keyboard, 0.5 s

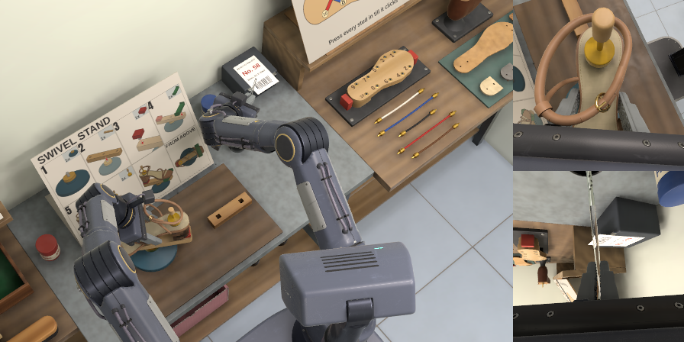R 46 1641 1111, 38 53 76, -89 0 45, 4. L -183 1664 735, 49 86 10, 20 0 -98, 50. Base. Camera 2590, 4 88 48, 100 -4 0

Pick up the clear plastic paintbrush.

R> a10 r30 s21 k9 e5 j2 x4 L> x17
